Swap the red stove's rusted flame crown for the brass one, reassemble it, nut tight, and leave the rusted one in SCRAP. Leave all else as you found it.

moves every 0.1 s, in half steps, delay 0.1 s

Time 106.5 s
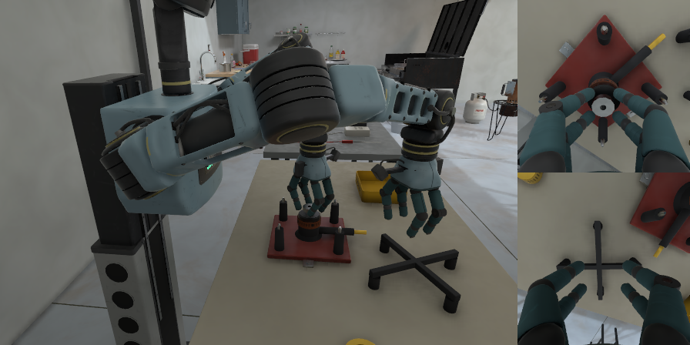C521 R572580394500600500472500596050t519467631i519533631m481533631r481467631e510512351 L530590430499600500552500414024t519521631i519480631m481480631r481521631e528507502

L498498500500634500500
L498500500500634500500e511526508
L498500500498632500500
L496500501498632500500
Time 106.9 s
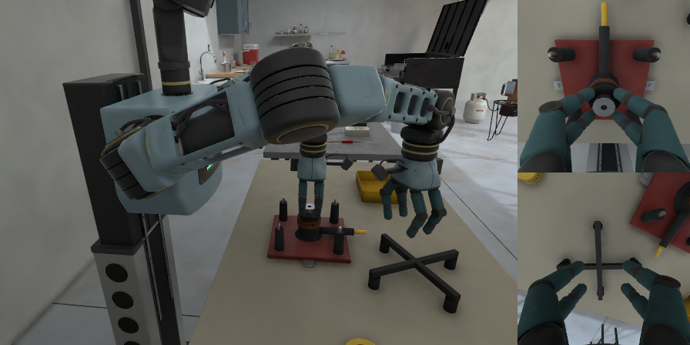C521 R572580394500600500472500596050t519467631i519533631m481533631r481467631e510512351 L530590430500600501475500403024t519521631i519480631m481480631r481521631e531512503

L498498500498632500500e509524505
L498500500500632500500
L498500500500632500500
L498500500500632500500
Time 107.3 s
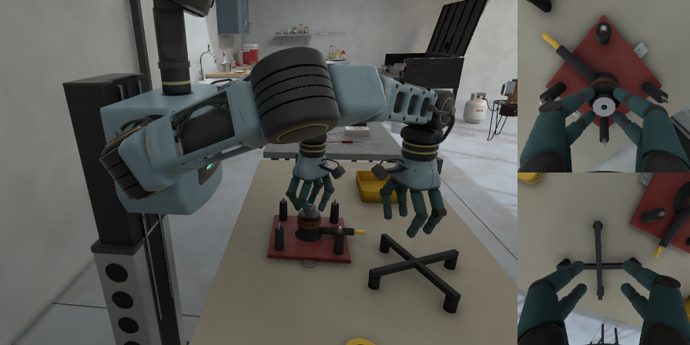C521 R572580394500600500472500596050t519467631i519533631m481533631r481467631e510512351 L530590430500600500413500450024t519521631i519480631m481480631r481521631e532516504

L498500502498634500500e505518505
L498498502498634500500
L498500500500632500500
L498498500500624500500
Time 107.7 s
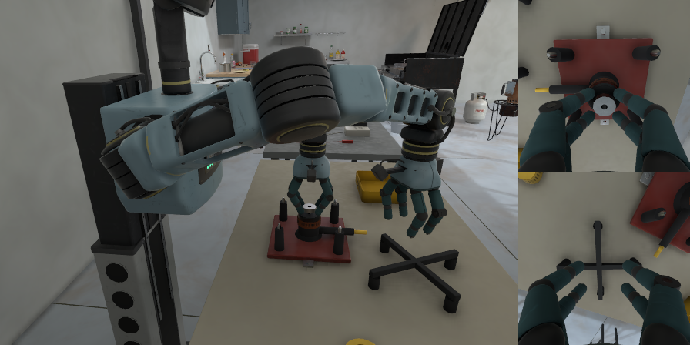C521 R572580394500600500472500596050t519467631i519533631m481533631r481467631e510512351 L530590430500600500404500527024t519521631i519480631m481480631r481521631e533519505

L498500500500588500500
L498500500500546500500
hold
hold
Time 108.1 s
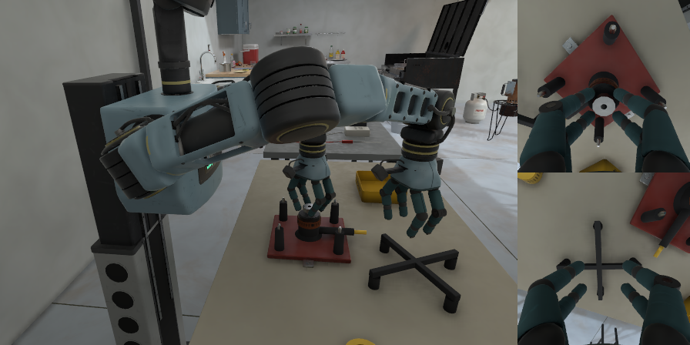C521 R572580394500600500472500596050t519467631i519533631m481533631r481467631e510512351 L530590430500600500434500575024t519521631i519480631m481480631r481521631e534522506

L498498500500500500500
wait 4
L496500501
L496502501
hold
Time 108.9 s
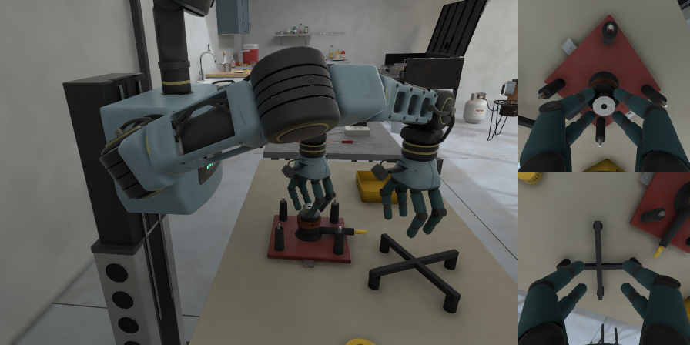C521 R572580394500600500472500596050t519467631i519533631m481533631r481467631e510512351 L530590430500600500435500576024t519521631i519480631m481480631r481521631e534522506

hold
hold
Lt500495500i500506500m500505500r500495500
Lr500490500
Lt500494500i500506500m500505500r500496500
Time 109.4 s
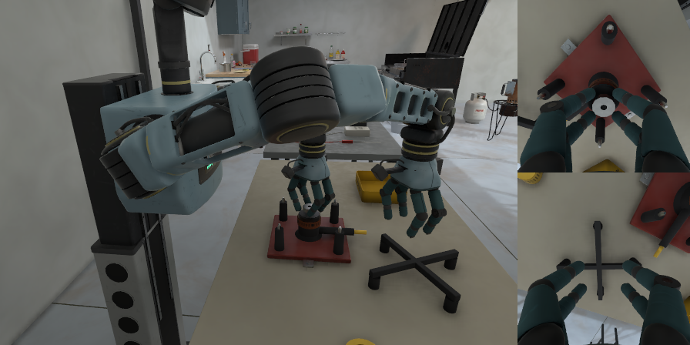C521 R572580394500600500472500596050t519467631i519533631m481533631r481467631e510512351 L530590430500600500435500576019t519518631i519483631m481482631r481518631e534522506

Lt500494500i500505500m500505500r500495500
Lm500505500r500497500
L498500500500492500500t500497499i500505498m500504499r500496499
L498500502500456500500t500495497i500510495m500508496r500491496e497492496
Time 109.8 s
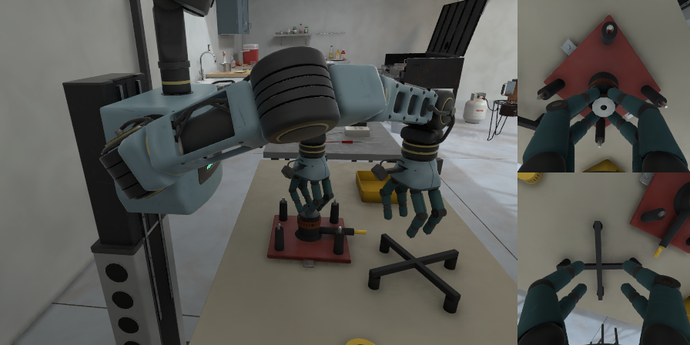C521 R572580394500600500472500596050t519467631i519533631m481533631r481467631e510512351 L530590430500600500435500576009t519513632i519487632m481487631r481513631e534522506

L500498502500414500500t500493496i500513494m500510495r500488495
L500498500500384500500m500510496
L498498500500370500500t500493497i500513494m500511495r500489495e495482495
L498496502500366498500t500492497i500514494m500512495r500487494
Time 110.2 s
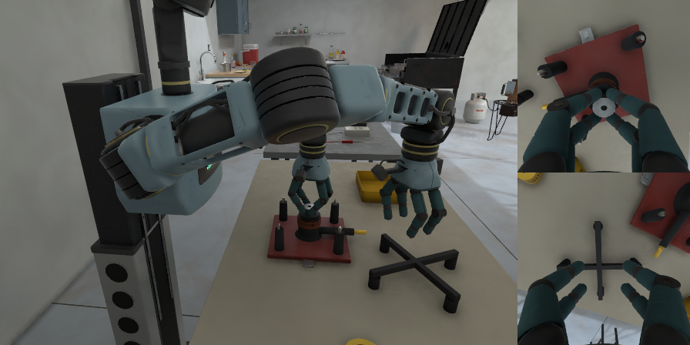C521 R572580394500600500472500596050t519467631i519533631m481533631r481467631e510512351 L530591430500600500407500536004t519511630i519490630m481490629r481510630e533521505

L498496500502366498500t499491496i500515493m500513494r500485493
L498496500502368500500
L498496500500368500500t499490496i500516493m500514494r500484492e493478495
L498496500500368500500
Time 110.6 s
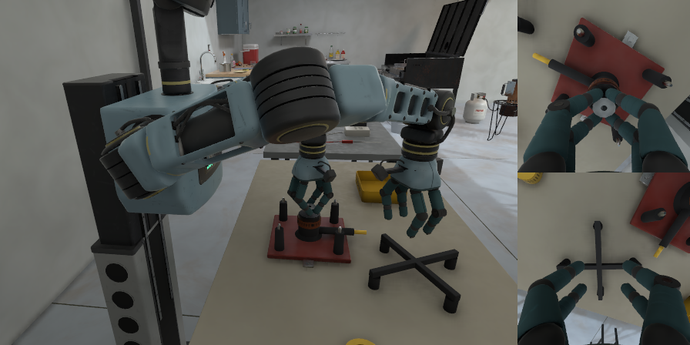C521 R572580394500600500472500596050t519467631i519533631m481533631r481467631e510512351 L530591430500600501409500458002t519510629i519491630m481491629r481510630e532517504

L498496500500366498500
L498496500500366500500e491476493
L498496500500366500500
L498496500500368500500
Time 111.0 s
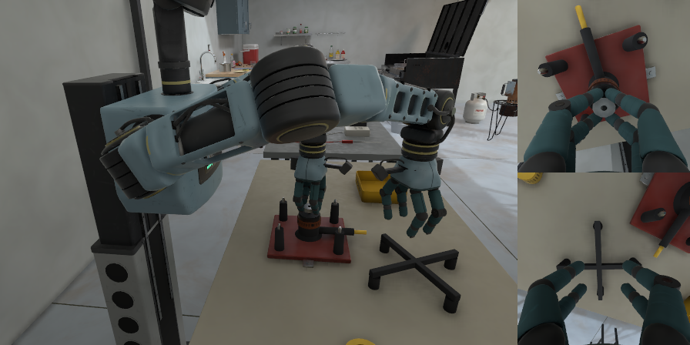C521 R572580394500600500472500596050t519467631i519533631m481533631r481467631e510512351 L530591430500600500466500406002t519509630i519491630m481491630r481510630e531513504

L498496500502368500500
L500496500502368500500e486470488
L500496500502366500500
L500496500500366498500
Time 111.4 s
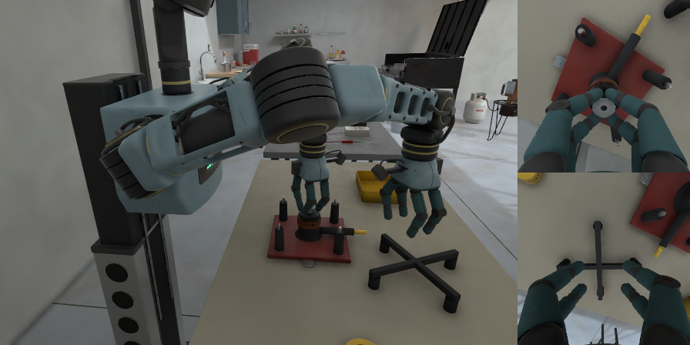C521 R572580394500600500472500596050t519467631i519533631m481533631r481467631e510512351 L530590430499600500543500410002t519509630i519491630m481490630r481509630e529509502

L500494500500366498500
L500494500500368500500
L500494500500368500500t499492497i500515492m500514493r500485493e479466483
L500492500500368500500
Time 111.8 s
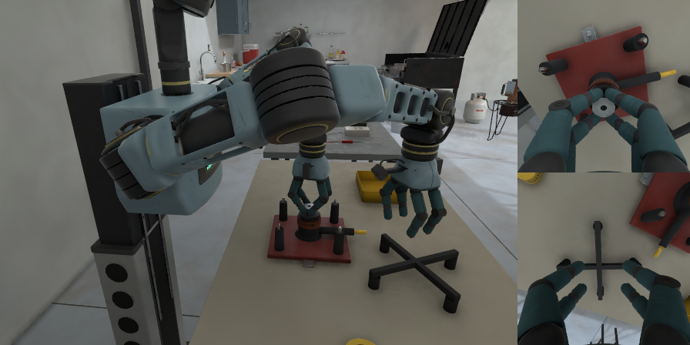C521 R572580394500600500472500596050t519467631i519533631m481533631r481467631e510512351 L530590430500600500595500468002t519509630i519491630m481490630r481509630e526503500

L498492500500366500500t499493497i500514493m500513494r500487494
L498492500500366500500t500494497m500512494r500488494
L500490500500366500500i500512494m500511495r500489495
L498494500502368500500t499495498m500510495
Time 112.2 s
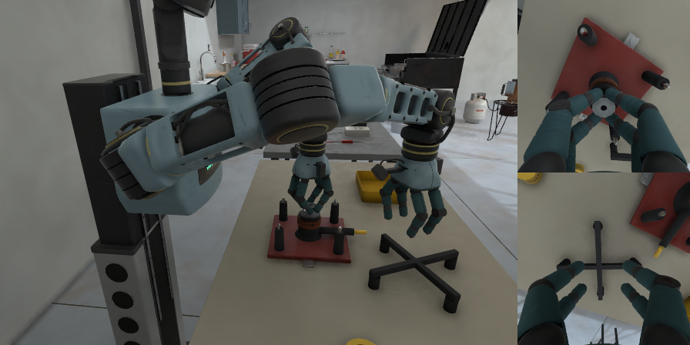C521 R572580394500600500472500596050t519467631i519533631m481533631r481467631e510512351 L530590430500600499589500546002t519509630i519491630m481490630r481509630e522497497

L498496500502376500500t499494498m500511495r500488495
L498498500500412500500t499493497i500514493m500512494r500486494
L498498500500454500500
hold
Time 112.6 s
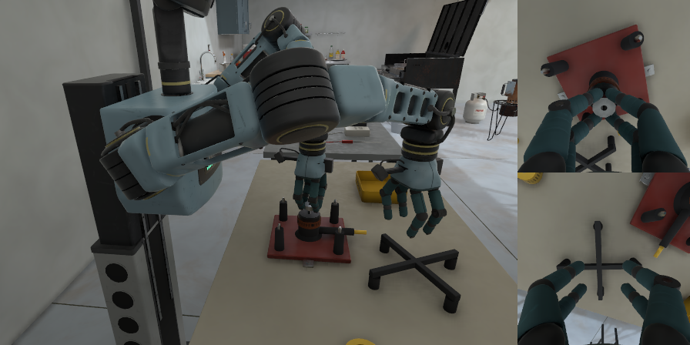C521 R572580394500600500472500596050t519467631i519533631m481533631r481467631e510512351 L530589430500600500542500591002t519510630i519491630m481491630r481510630e517491493

Lt499495498i500511495m500509496r500489495
Lt499496498i500508496m500506497r500491496
hold
L498492502i501509496m501508497
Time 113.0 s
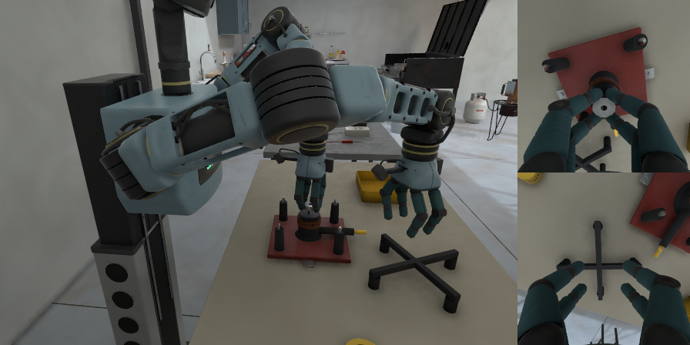C521 R572580394500600500472500596050t519467631i519533631m481533631r481467631e510512351 L530589430500600500539500592003t519510630i519491630m481490630r481510630e517491492

L498484502t499495498i501511495m501509496r501489495
L500466510
R494498503 L504454522
R480498515 L511458553t500494498i501512495m501510496r501488495
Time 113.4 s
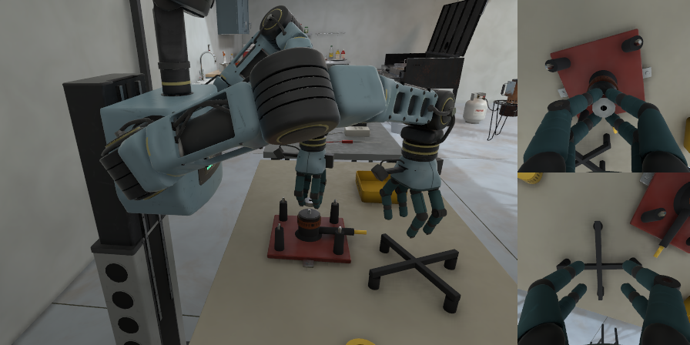C521 R572580394500600500472500596050t519467631i519533631m481533631r481467631e510512351 L530586431500600500539500592003t519510630i519491630m481490630r481510630e516490494

R461496533e492482503 L520474586t500493497i501514493m501512494r501486493
R434494557e489472506 L526490613t500492496i501516492m501514493r501485492
R415492575e487466508 L528502625t499491497m501515493r501484492e489530619
R402492585e488468512 L529512627t499492497e495558632
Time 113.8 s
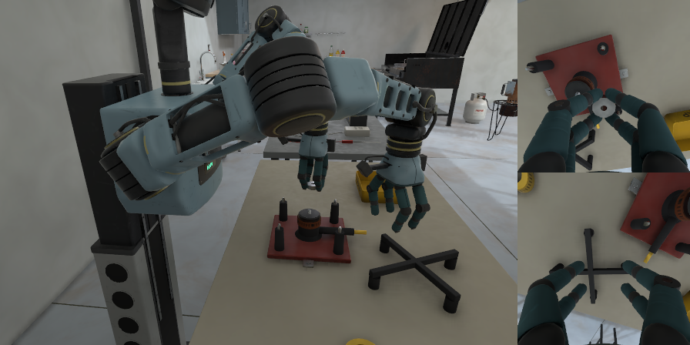C521 R565579400500600500472500596051t519467631i519533631m481533631r481467631e508509351 L534581445500600500540500592002t519509629i519491630m481491629r481509630e513489507

R397492588e489468520 L529520627i501516492e498586638
R397494588e490470528 L530534623e493604631
R397492588e493470534 L529550617502500500500i501516492m501512494e487614618
R398494583e494474539 L525566605e481618598
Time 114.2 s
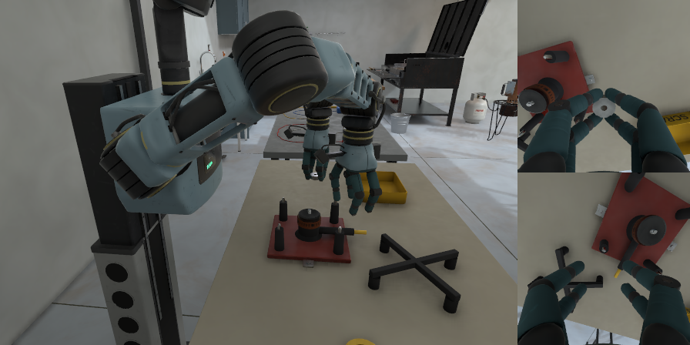C521 R548578415501600500472500596051t519467631i519533631m481533631r481467631e506503354 L539585467500600499540501592002t519509630i519491630m481491629r481509630e511502531

R404492580e496476541 L521572594t499493497i501515493m501512495r501485493e478614578
R419494564e498482537 L516566576e479594556
R439494548e499486531 L511552557e482568537
R464498526 L505532532i501514493m501512494r501486493e489538518
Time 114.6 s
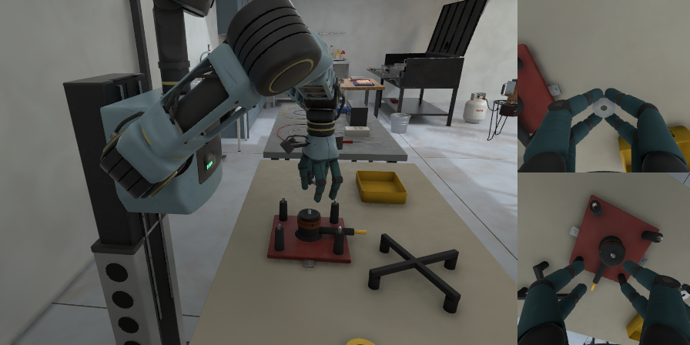C521 R533577428501600500472501596051t519467631i519533631m481533631r481467631e504498360 L543597483500600499540501592002t519509630i519491630m481491630r481509630e507521547

Lt499494497i501514493r501486493e497520507
Li501514494m501511495r501487494
R498498498 Lt499497499i501509496m501506498r501491496
L498500500t499496499i501510496m501507497r501490496
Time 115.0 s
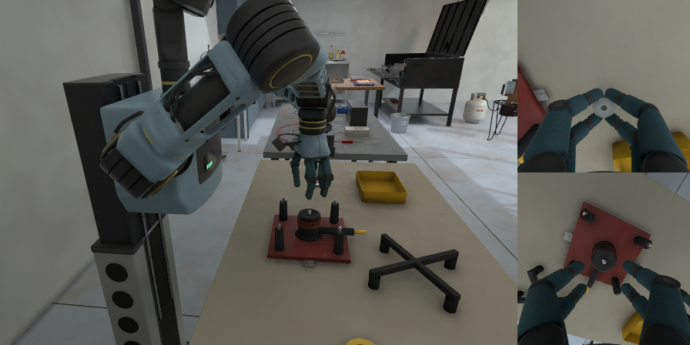C521 R530577430500600500472500596051t519467631i519533631m481533631r481467631e504497362 L544600485500600500540500592002t519509630i519491630m481491629r481509630e506526549

Li501511495m501508496r501489495
Lt499495498i501511495m501508496r501489495
L498498498i501510495m501507497r501490495
Lt499496498i501509496m501506497r501491496
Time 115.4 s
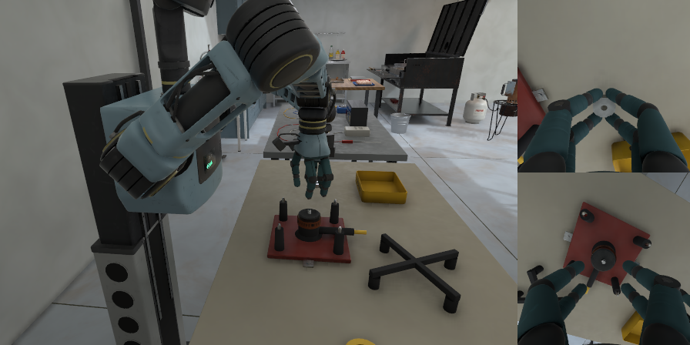C521 R530577431500600500472500596051t519467631i519533631m481533631r481467631e504497363 L544600486500600500540500592003t519510630i519491630m481491630r481510630e505527549

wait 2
L498498498t499495498i501511495m501508497r501489495
R497498496 L497498496
Li501511495m501509497r501489495
hold
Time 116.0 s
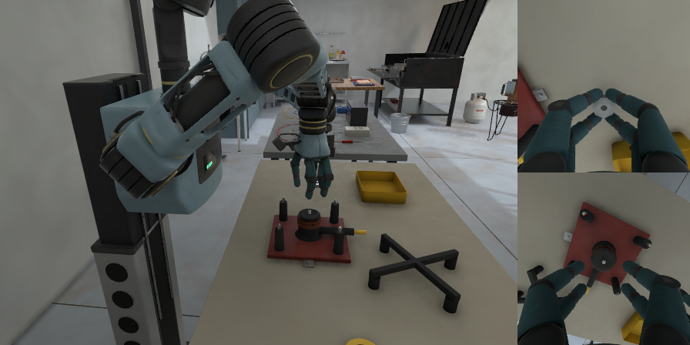C521 R530577431500600500472500596051t519467631i519533631m481533631r481467631e504497362 L544600485500600500540500592003t519510630i519491630m481490630r481510630e505526549

hold
R496500499
hold
R496512499 L498506498
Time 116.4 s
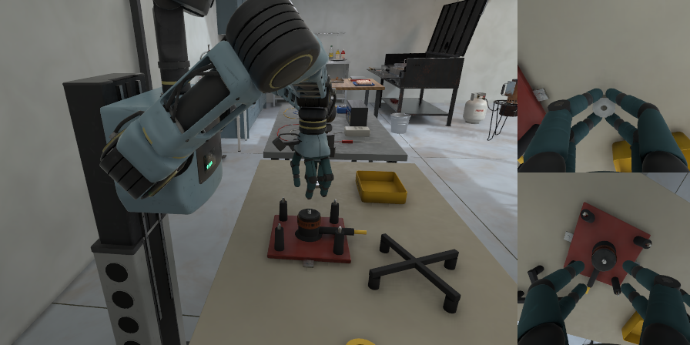C521 R530577430500600500472500596051t519467631i519533631m481533631r481467631e504497362 L544600485500600500540500592003t519510630i519491630m481490630r481510630e506526549

R498536498 L498522498e508514497
R498562500 L498538498i501511495m501508496r501489495e510526498
R498578500 L498546498e510530498
R498578498 L498542500e508528499
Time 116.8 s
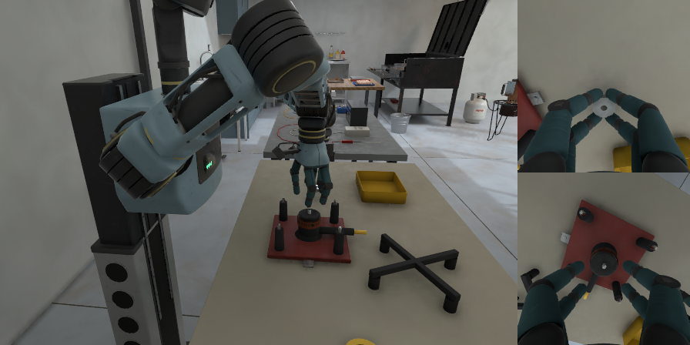C521 R530584430500600500472500596051t519467631i519533631m481533631r481467631e506498363 L544604485500600500540500592003t519510630i519491630m481490630r481510630e506528549

R496564499 L498534498t499494498i501513494m501510496r501487494e508524497
R495540497 L498520498t499495498i501511495m501508497r501489495e506516497
R496520499 L496510499i501511495m501508497r501489495
Li501511495m501508496r501489495
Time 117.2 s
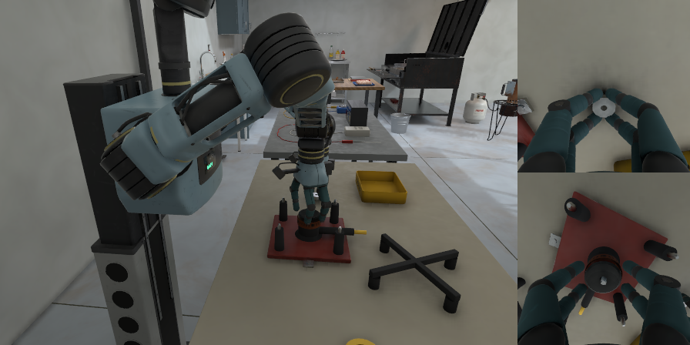C521 R529594431500600500472500596051t519467631i519533631m481533631r481467631e509503366 L544610485500600500540500592003t519510630i519491630m481490630r481509630e508533549

Lt499494498i501512494m501510495r501487494
L498502498t499492497i501514493m501512494r501485493
Li501516492m501514494r501483492
R500498498t500505500i500495500m500495500r500505500 Lt500496498i501508496m501507497r501491496
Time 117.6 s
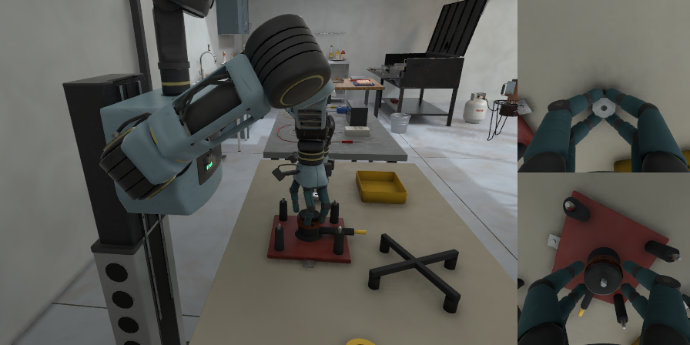C521 R529595431500600500472500596051t519467631i519533631m481533631r481467631e509503366 L544610485500600500540500592002t519510630i519491630m481491629r481509630e507533549

L498502498500498500500t500501500i500499500m500499500r500501500
R502498498t500505500i500495500m500495500r500505500 Lt500503500i500498500m500498500r500503500
Rt500505500i500495500m500495500r500505500 Lt500504500i500496500m500496500r500505500
Rt500505500i500495500m500495500r500505500 Lt500511501i500488501m500489501r500511501
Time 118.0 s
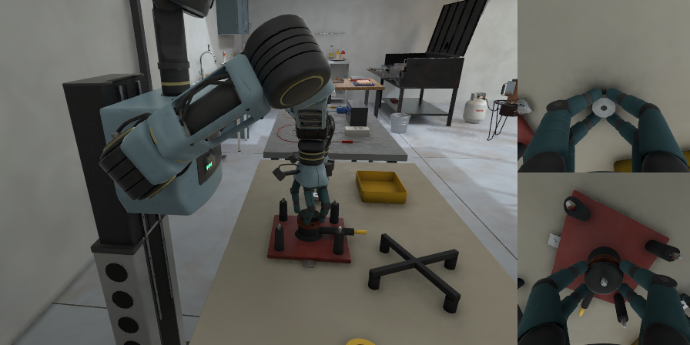C521 R530595430500600500472500596041t519472631i519529631m481529631r481471631e509503366 L544610485500600500539500592005t519511630i519490630m481489630r481511630e508533549

Rt500501500i500499500m500499500r500501500 Lt499527501i500472501m500473501r500527501
Rt500505499i500491498m500491498r500509498 Lt499530500i500469500m500470500r500530500
Rt500511497i500482495m500482495r500518495 Lt499526499i500472499m500472499r500528499
R498496498t500515495i500476492m500476492r500524492 L498500500t500516498i500480498m500481498r500520498
